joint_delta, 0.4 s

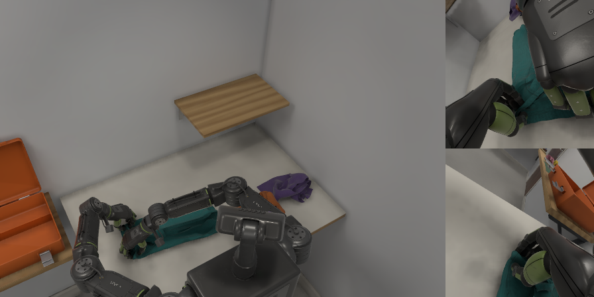R joints 80 1 -98 76 83 -43 -1, 455 173 15, 1 0 -100, 23 97 0, 20, tips 15 33 122, 21 66 124, 4 70 125, -12 67 122, -28 69 109. L joints 75 30 -83 53 116 -66 -72, 588 158 16, 1 -1 -100, -8 100 -1, 13, tips 17 -38 121, 21 -65 124, 4 -68 124, -13 -68 122, -28 -70 109. Torso joints 365. Base. Camera -413 401 1429, 59 -41 -70, -54 -84 5

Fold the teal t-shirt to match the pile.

R496500499498499502497508t500491502i500502501m500499500r500502500l500502500 L498498498497497500499511t498511504i500498501m500501502r500501500l500501500 B500500500
